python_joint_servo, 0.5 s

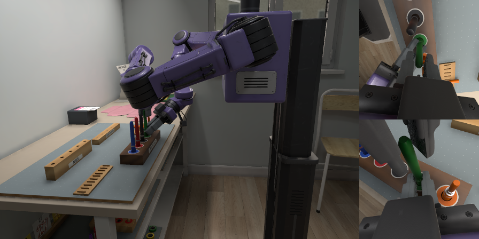R joints 100 38 37 132 -30 57 -81, 420 -54 868, 64 51 -57, 62 -78 0, 14. L joints 68 10 106 95 -65 -128 -166, 427 -50 941, -1 0 -100, 93 -38 -1, 21. Torso joints 776. Base. Camera 158 915 1183, 13 -96 -26, -99 -13 -3
right.servo_j([1.745, 0.665, 0.639, 2.307, -0.515, 1.001, -1.407])
right.gripper.move(0.014)
left.servo_j([1.178, 0.179, 1.844, 1.662, -1.137, -2.241, -2.906])
left.gripper.move(0.021)
torso.move(0.776)
base.move(0.000, 0.000, 0.000)

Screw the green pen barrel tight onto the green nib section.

right.servo_j([1.738, 0.664, 0.640, 2.302, -0.521, 1.001, -1.404])
right.gripper.move(0.000)
left.servo_j([1.325, 0.206, 1.694, 1.661, -1.116, -2.043, -1.854])
torso.move(0.777)
